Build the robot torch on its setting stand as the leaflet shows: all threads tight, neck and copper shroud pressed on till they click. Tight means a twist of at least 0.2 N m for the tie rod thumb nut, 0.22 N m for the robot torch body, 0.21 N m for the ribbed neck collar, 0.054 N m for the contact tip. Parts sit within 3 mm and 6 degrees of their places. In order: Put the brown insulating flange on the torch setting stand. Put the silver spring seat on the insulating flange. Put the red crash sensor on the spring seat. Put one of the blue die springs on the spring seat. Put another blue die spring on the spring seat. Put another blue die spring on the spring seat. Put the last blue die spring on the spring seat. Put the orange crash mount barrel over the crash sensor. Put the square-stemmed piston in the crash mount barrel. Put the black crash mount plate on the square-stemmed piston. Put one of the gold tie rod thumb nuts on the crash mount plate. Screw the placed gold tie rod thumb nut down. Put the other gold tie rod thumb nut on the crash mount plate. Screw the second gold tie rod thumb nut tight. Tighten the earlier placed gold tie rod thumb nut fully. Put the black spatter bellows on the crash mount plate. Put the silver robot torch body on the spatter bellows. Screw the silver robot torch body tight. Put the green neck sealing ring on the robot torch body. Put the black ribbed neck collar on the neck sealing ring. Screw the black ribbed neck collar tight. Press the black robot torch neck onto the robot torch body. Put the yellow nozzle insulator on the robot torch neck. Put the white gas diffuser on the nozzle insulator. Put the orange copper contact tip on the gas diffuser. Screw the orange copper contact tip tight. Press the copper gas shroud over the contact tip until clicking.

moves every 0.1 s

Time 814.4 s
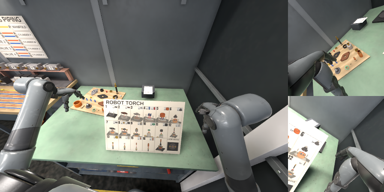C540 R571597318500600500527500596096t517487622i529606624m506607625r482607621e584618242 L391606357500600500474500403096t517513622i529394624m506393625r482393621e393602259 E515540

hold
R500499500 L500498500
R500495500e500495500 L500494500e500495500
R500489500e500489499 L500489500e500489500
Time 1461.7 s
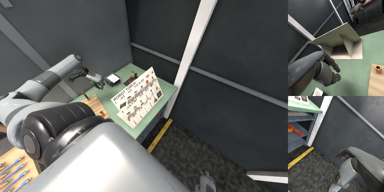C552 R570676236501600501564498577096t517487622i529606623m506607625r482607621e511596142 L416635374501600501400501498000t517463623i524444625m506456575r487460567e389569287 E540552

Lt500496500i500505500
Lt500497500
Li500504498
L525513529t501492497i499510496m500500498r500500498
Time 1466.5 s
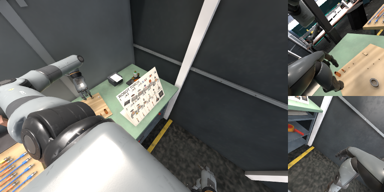C551 R576678242500600500564500576096t517487622i529606623m506607625r482607621e521602150 L394636359500600499444501583029t517485624i526422625m506456575r487459566e395561300 E540552

L489513498500477500500t500495499i500505499m500500499
L484519497500470500500t500498500i500502500m500500501
L482522497501466500500t500494499i499506499m500500499
L481523497501464500500t500501500i500499500m500500501e497511486
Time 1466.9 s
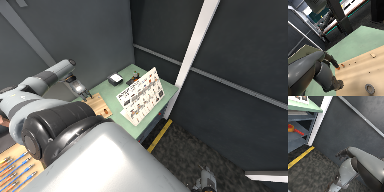C551 R576678242500600500564500576096t517487622i529606623m506607625r482607621e521602150 L388643358500600499415501552024t517481624i526426625m506456575r487459566e394567296 E540552

L481523497500464500500e497510488
L482522497501465500500
L482523497501465500500
L482524497501464500500
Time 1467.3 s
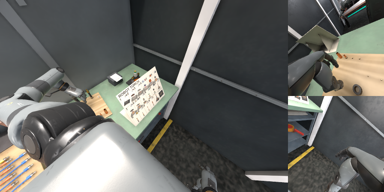C551 R576677242500600500564500576096t517487622i529606623m506607625r482607621e520602150 L380653357501600499400501501026t517483623i526425625m506456575r487459566e393571290 E540552

L482525497501464501500
L483524497501467501500e498508480
L484523497501470501500e499507483
L488519498501477500500e500507487
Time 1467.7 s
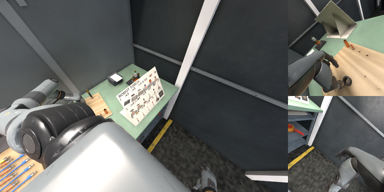C551 R576678242500600500564500577096t517487622i529606623m506607625r482607621e521602150 L372664356500600499413500451026t517483623i526425625m506456575r487459566e393576282 E540552

L493515499501484500500
L496509499500492501500
L499503499
hold
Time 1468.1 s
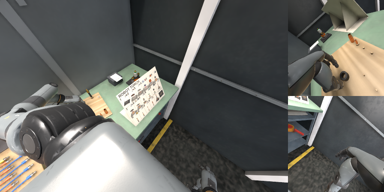C551 R576677242500600500564500576096t517487622i529606623m506607625r482607621e521602150 L370668355500600500421500439026t517483624i526425625m506456575r487459566e393577280 E540552

hold
hold
L501509500
L502519500
